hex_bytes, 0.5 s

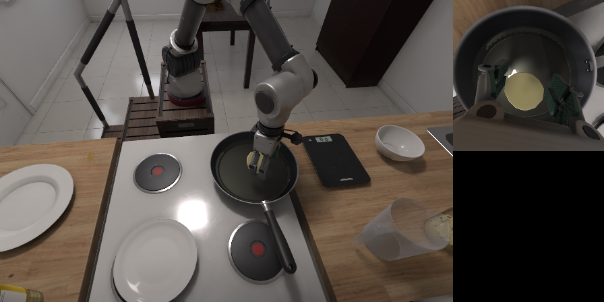R 129 536 383, 4 100 -3, -50 0 -86, 79. Camera 609, 2 78 62, 100 -3 0

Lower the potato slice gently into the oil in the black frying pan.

8007F487B8008008004F7
